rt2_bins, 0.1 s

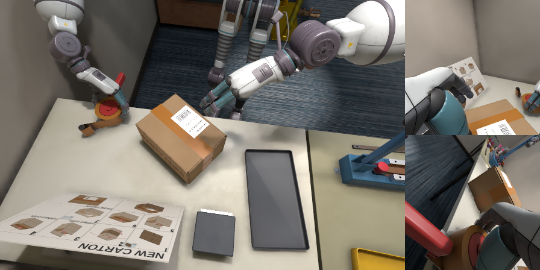R 683 -379 46, 38 2 -93, -4 100 0, 101, tips 22 -2 153, 30 119 155, 6 120 154. L 659 45 291, 1 -49 -87, -88 41 -24, 97, tips 21 0 153, 29 -117 155, 6 -116 155. Base. Camera 1032 104 784, -44 -12 -89, -33 95 3

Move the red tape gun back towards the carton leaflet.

0 143 125 132 128 128 128 72 128 129 128 128 128 128 128 127 128 128 128 128 128 128 128 46 128 128 128 128 128 128 128 128 128 128 128 128
